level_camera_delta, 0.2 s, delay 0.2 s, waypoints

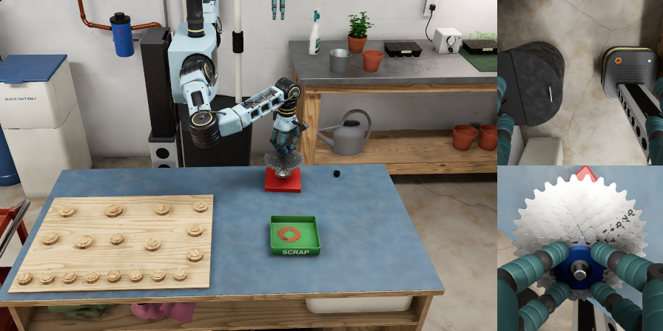R 129 873 1374, 0 100 0, -67 0 -74, 16, tips 19 -16 131, 19 16 130, -19 16 131, -19 -16 130. L 137 633 2154, 0 100 0, -1 0 -100, 112, tips 19 66 131, 19 -66 131, -19 -66 131, -19 66 131. Base. Camera 1031, 0 57 82, 100 0 0

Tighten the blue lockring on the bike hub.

R499500500500415500514t500492500i500508500m500507500r500492500 L500500500500500500500 B500500500
